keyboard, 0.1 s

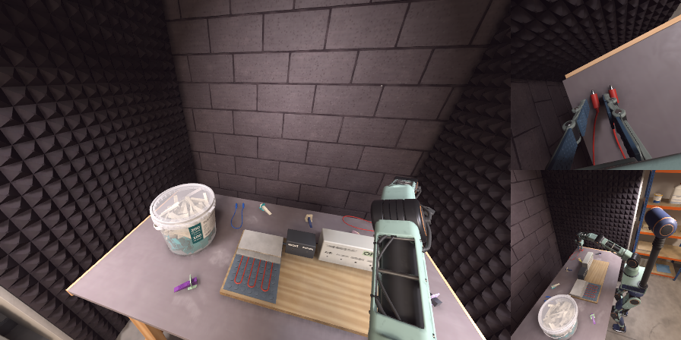R 660 629 551, 34 94 7, -38 20 -90, 32. Base. Camera 658, 0 49 87, 100 0 0

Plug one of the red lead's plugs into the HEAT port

> x32
